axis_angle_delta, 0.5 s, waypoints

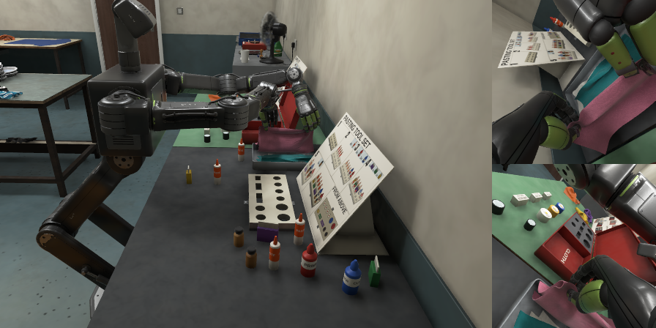R 486 244 118, 16 10 -98, -2 100 9, 0, tips 15 44 122, 21 59 125, 4 57 124, -12 54 122, -27 55 109. L 662 246 118, 35 10 -93, -3 99 10, 0, tips 16 -46 121, 21 -60 124, 4 -58 124, -12 -56 122, -28 -59 109. Base. Camera 372 -1128 620, 2 90 -44, 100 -1 2

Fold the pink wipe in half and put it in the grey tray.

right position: -0.1 -1.4 -2.5; rotation: 0.95 0.07 0.29 1.5; thumb: 0.0 0.6 -0.2; index: 0.0 -0.6 -0.2; middle: 0.0 -0.2 -0.1; ring: 0.0 0.2 0.0; little: 0.0 0.0 0.0
left position: 0.0 -1.4 -2.6; rotation: 0.89 0.24 0.38 1.1; gripper: 0.1; thumb: 0.0 -0.2 -0.1; index: 0.0 0.3 -0.1; middle: 0.0 -0.1 0.0; ring: 0.0 0.0 0.0; little: 0.0 -0.1 0.0
base: 0.0 0.0 0.0
